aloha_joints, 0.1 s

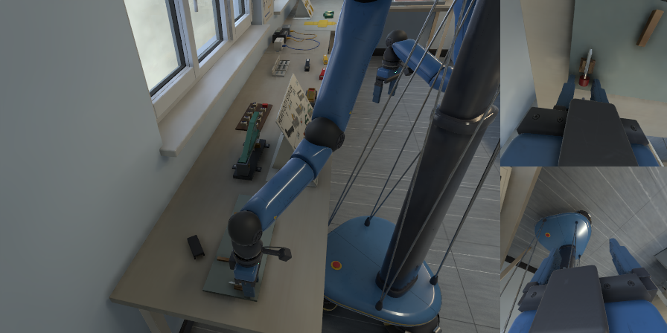R joints 8 -26 137 0 -111 -8, 260 -240 919, 0 0 -100, 0 -100 0, 94. L joints 102 18 63 0 -82 -61, -13 661 765, 0 0 -100, 65 -76 0, 33. Torso joints 741. Base. Camera -397 892 1501, 66 -44 -61, -59 -81 -6
[1.775, 0.314, 1.108, -0.006, -1.425, -1.070, 0.35, 0.137, -0.462, 2.395, 0.000, -1.933, -0.137, 1.00, 0.741, 0.000, 0.000, 0.000]

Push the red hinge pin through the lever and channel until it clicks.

[1.776, 0.315, 1.101, -0.006, -1.417, -1.072, 0.35, 0.137, -0.462, 2.395, 0.000, -1.932, -0.137, 1.00, 0.741, 0.000, 0.000, 0.000]
